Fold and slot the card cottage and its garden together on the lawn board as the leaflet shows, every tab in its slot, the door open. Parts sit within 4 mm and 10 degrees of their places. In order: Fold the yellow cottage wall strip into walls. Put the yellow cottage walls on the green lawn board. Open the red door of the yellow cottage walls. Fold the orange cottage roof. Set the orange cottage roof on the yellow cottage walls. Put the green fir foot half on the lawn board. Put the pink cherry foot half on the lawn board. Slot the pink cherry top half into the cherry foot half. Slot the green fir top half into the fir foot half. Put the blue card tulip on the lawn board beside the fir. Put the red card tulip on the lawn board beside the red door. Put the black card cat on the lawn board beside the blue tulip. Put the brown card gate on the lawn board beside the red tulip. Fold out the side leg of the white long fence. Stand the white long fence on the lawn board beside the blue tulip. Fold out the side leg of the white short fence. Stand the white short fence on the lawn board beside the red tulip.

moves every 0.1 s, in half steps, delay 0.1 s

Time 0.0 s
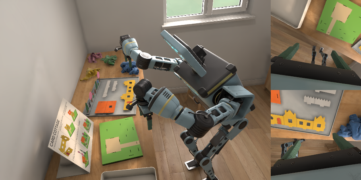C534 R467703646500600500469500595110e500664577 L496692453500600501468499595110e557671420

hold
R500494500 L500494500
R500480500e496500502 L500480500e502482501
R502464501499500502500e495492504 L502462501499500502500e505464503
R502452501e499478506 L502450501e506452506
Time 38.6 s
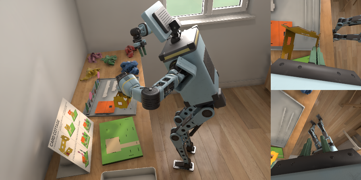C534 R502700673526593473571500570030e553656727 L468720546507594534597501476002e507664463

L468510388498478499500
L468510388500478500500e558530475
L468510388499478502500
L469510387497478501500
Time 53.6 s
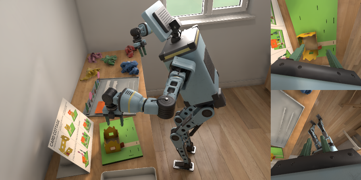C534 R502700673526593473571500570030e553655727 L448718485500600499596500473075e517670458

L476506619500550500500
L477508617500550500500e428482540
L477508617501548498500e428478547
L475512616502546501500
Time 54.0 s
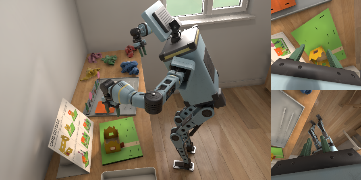C534 R502700673527593473571500570030e553655727 L443719507500600499582499443075e506667464

L475520616502548501500
L477530613501548498500
L475536612500546500500
L476540610502544501500e437504579
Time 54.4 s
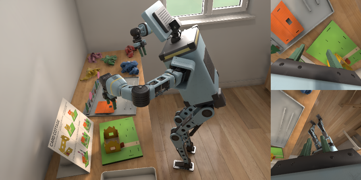C534 R502700673527593473571500570030e553655727 L437724533500600499557499418075e490665477

L477542608502544501500e441506584
L476544607502546501500e448508588
L477546608500544500500e453518595
L478540604502542501500e461518593
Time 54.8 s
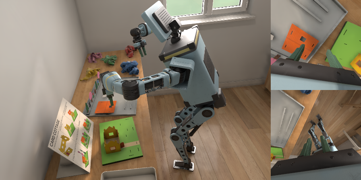C534 R502700673526593473571500570030e553655727 L431734560500600500521500402075e474667501

L481542592500538500500e470524587
L484528568502528501500e480518563
R500498500 L490518543502518501500
L495506520501510503500
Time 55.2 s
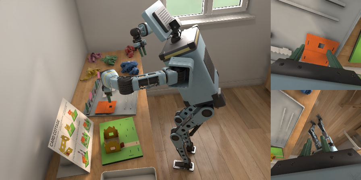C534 R502700673527593473571500570030e553656727 L428742578501600500496500400075e469671516

hold
L500502500500500500500
hold
hold
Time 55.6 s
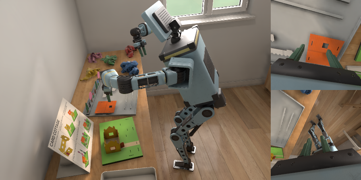C534 R502700673526593473571500570030e553655727 L427742580500600500493500400075e469671517

hold
L501524498
L501548498
L502556501
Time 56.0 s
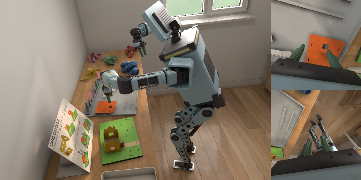C534 R502700673526593473571500570030e553655727 L427746579500600500493500400075e469672517

L501546503
L500538500
L500530500
L501518498
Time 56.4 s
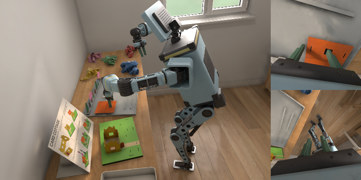C534 R502700673526593473571500570030e553655727 L427755580500600500493500400075e469678519

hold
hold
L500504500500500500460
L500504500500500500460
L500504500500500500460
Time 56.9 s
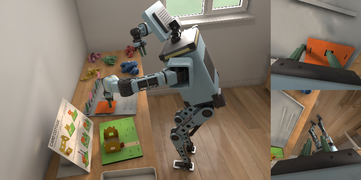C534 R502700673526593473571500570030e553655727 L428756580500600500493500400067e469679519

L500504500500498500460
L500504500500498500490
L500504500500500500490
L500504500500500500490
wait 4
R487504494497496508500 L500478500
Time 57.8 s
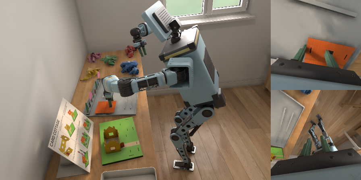C534 R502700673526593473571500570030e553655727 L428756580500600500493500400060e469679519

R477506488496494514500 L500454500
R476506485495494516500 L504442505503502499500
R476508485494492517500 L517448515508504498500
R471510482493490519500 L536452534518506494500
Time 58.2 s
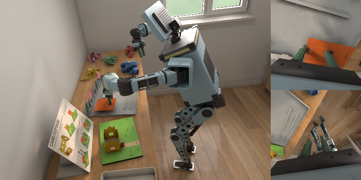C534 R498701671518594471568509573030e552657727 L428747581500600502493502400060e469674516

R465512481492490521500 L554456553529508492500
R460512477490490524500 L571456568537510490500e508496472
R460512477491490525500 L580456576542512489500e509502470
R463510477491490525500 L585456579545514488500
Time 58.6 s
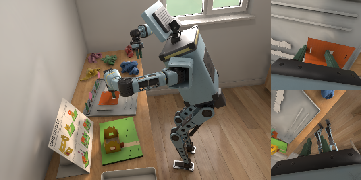C534 R491703667507594467560522576030e551659727 L439739591506598520488521403060e470673512

R464510478491490523500 L585458579545514488500
R465508481491490523500 L585454579545514488500
R467510482492490521500 L585454579545514488500
R470508484493492519500 L585452579545514488500
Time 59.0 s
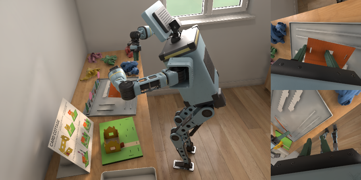C534 R482706662492591460548538579030e550663726 L460727610518583553481556419060e472679507

R473506486494492517500 L585452576545514488500e502530504
R480506487496494514500 L579454570542512489500
R485504491495496511500 L568458561539510491500
R486504492496496510500e500500500 L551470546529508492500
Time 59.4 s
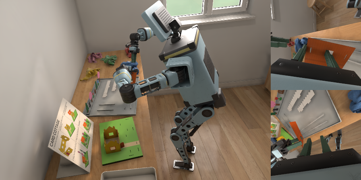C534 R477707659484589456539546580030e549665726 L475718625529563572479578440060e472683509

R488504493497496508500 L535480531519506495500
L517490515
R498500499499500502500 L505498503503500499500
L500500500
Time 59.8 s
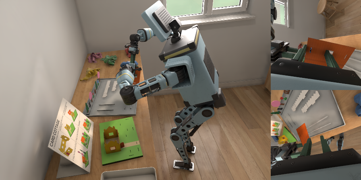C534 R475708657481587454534550580030e549665726 L483713632534551579480586454060e472688512

R500500500
hold
hold
R480490487
R460476473
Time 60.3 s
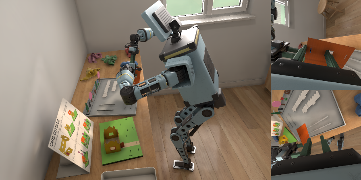C534 R474707657480587454534550580030e547665725 L483713632534550580480586454060e472688512

R448470463499500497500
R446474462
R458490465
R473508471
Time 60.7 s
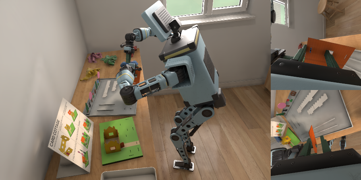C534 R465702650482587454535550579030e538663718 L483714632534550580480586454060e472688512

R483526475
R489536477
R492536479
R493528484
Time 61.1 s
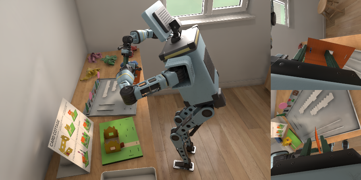C534 R460707644482587454535550579030e533665714 L483713632534550580480586454060e472688512

R496516491
hold
R500500500
R500500500500500500470e500492500
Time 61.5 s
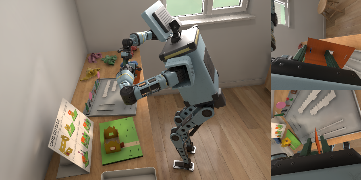C534 R459711642481587454535550579030e531667713 L483713632534550580480586454060e472688512

hold
hold
hold
hold
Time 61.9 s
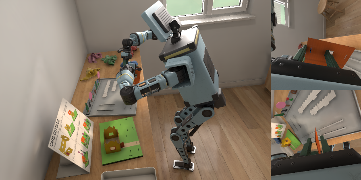C534 R459711642481587454535550579030e531666713 L483713632534550580480586454060e472688512

hold
hold
hold
hold
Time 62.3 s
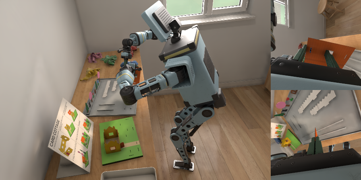C534 R459711642481587454535550579002e531666713 L483713632534550580480587454060e472688511

hold
L500500500500500500515
hold
hold
hold
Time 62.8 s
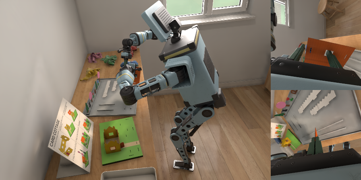C534 R459711642481587454535550579001e531666713 L483713632534550580480587454075e472688511

R499500502500502500500 L496494488
R501500503499504497500 L487480468
R506506509496520488500 L476470452
R516514519491546476500 L471464444
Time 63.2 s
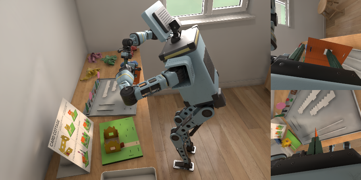C534 R459711643481587454537550579001e531666713 L482712629534550580480587454075e473688508

R528520527486566465500 L468468452
R539522529481580458500 L472474466
R546522524481586455500e539492531 L473482479
R552520516482588453500e540486530 L473486486
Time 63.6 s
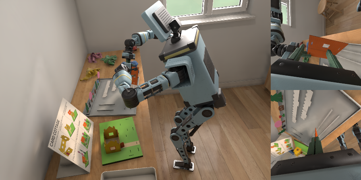C534 R466715648481587454583539540001e539665720 L475704618534550580480587454075e476685500

R556514504482588453500e538488526 L474488489
R559510496480588452500e534486521 L475490494
R557504488480586452500e527480514 L478494501
R555502480482584453500e519470507 L483500508
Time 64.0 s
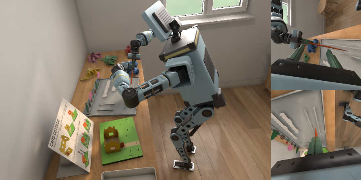C534 R477718649481587454598512482001e545663724 L470702616534550580480587454075e476684500

R548496471482584456500e514466504 L484504514
R543492465482582456500e506468499 L486508519
R537488464482580456500 L489510521
R527482460484580457500 L491510523
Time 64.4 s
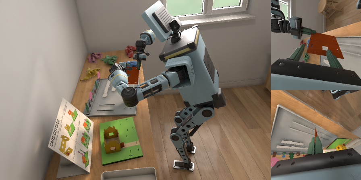C534 R488717643481587454566476428001e548656725 L466703618534550580480587454075e475685503

R520482456482580456500 L494514525
R512478454481580458500e480462476 L496514528
R504478455483578459500 L501514529
R499482464488562467500 L500512523
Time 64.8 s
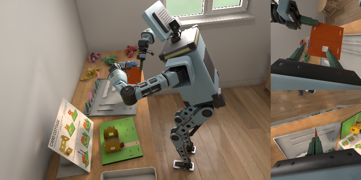C534 R492712632481587454495452412001e544647719 L465706625534550580480587454075e473687510

R498488477491542476500 L501510517
R497492489493522489500 L500506507500500500500
R499498497498508496500 L501502503
R500500500
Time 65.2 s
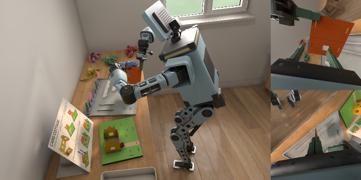C534 R492710628481587454465450421001e542645717 L465707628534550580480587454075e472687512

hold
hold
L503510518499498497500
L504520535499496497500
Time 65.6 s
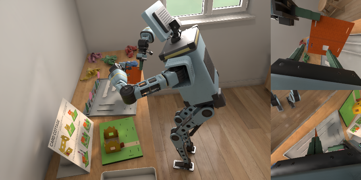C534 R492710628481587454465450421001e542644717 L465708628534550580481587454075e472688513

L506524539499496497500
L506520532
L508516526
L509512520
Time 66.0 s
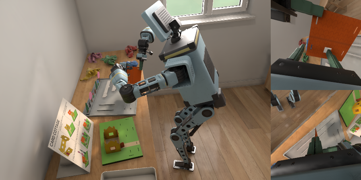C534 R492710628481587454465450421001e542645717 L466712635533550580483587453075e471689518

L505508510
hold
hold
L500500500500500500460
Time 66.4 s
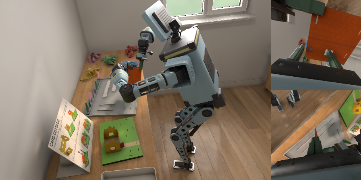C534 R492710628481587454465450421001e542645717 L467714638533550580483587453075e471690520

L500500500500500500460
L500500500500500500460
L500500500500500500490
L500500500500500500490
L500500500500500500490
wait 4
R500500500500500500515
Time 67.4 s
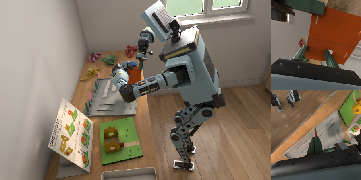C534 R492710628481587454465450421001e542645717 L467714638533550580483587453060e471690520

R500500500500500500506
hold
hold
hold
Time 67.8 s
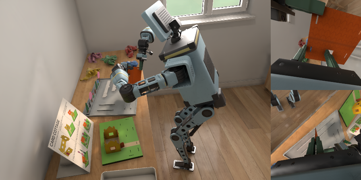C534 R492710628481587454465450421005e542645717 L467714638533550580483587453060e471690520

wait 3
R503506511504480512500
R505514522509456524500
R504520535513438532500e522526525
R500522542516426538500e524532526
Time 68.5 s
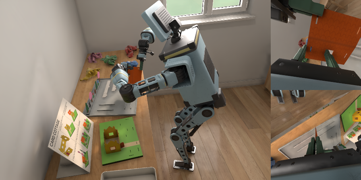C534 R493712631481587454489451413005e543647719 L467714638533550580483587453060e471690520

R491522544517420541500e524534526
R483518543516420543500e520532522
R476516539518420544500e514532516
R470512538518420544500e506528509
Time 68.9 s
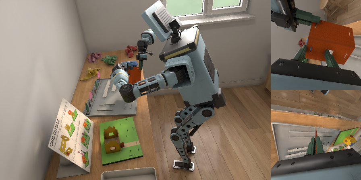C534 R490717641481587453553469421005e548654724 L467714638533550580483587453060e471690520

R461510532519420542500e496524502
R455504526518418544500e491522499 L500498500
R452502517518416544500e480518490
R449494511518416544500
